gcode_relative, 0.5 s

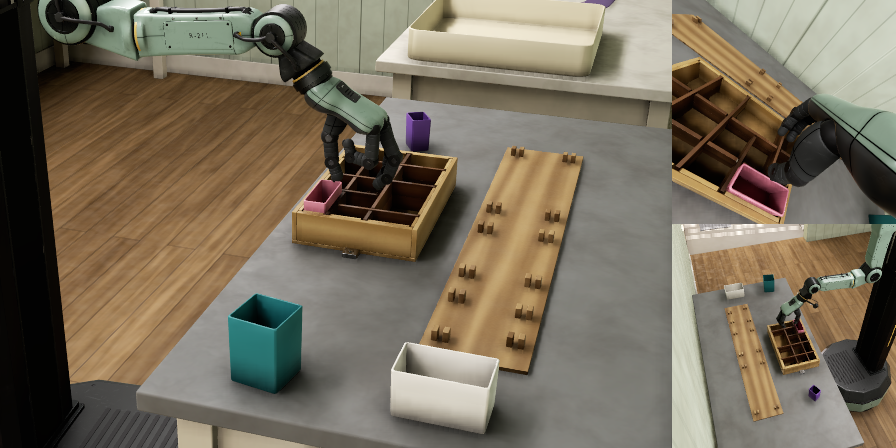R 545 -11 103, 2 0 -100, 100 -8 2, 52, tips 19 21 149, 31 92 150, 8 92 150, -14 49 80. Base. Camera 819 -1556 748, -18 89 -42, 98 21 2

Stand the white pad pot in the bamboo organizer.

G91 G1 X0.0 Y0.0 Z0.0 A0.0 B0.0 C0.0 S52.6
M100 (base) 124.2 0.0 0.0
